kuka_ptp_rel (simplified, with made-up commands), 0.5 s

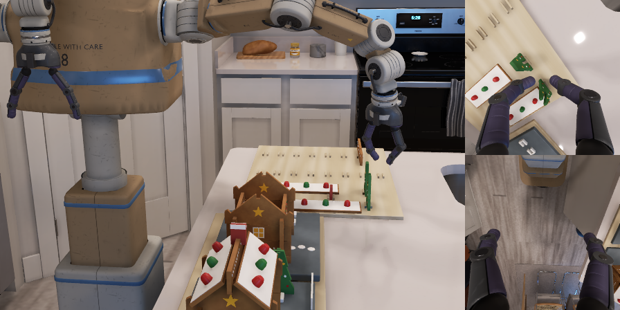R joints 126 -12 -105 79 -73 39 93, 347 8 291, 0 0 -100, 0 100 0, 126, tips 0 -74 146, 0 74 147. L joints 112 53 109 68 49 33 13, 95 752 126, -21 5 -98, 58 81 -8, 21, tips 0 19 146, 0 -19 146. Torso joints 651. Base. Camera 1588 587 604, -94 -13 -30, -13 99 -2

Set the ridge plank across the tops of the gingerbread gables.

R: PTP_REL {A1 -0.05, A2 0.01, A3 -0.16, A4 -0.16, A5 0.04, A6 0.07, A7 -0.19}
L: PTP_REL {A1 5.45, A2 17.94, A3 -12.16, A4 -3.82, A5 1.31, A6 -3.59, A7 1.39}
L: GRIP(21.7)
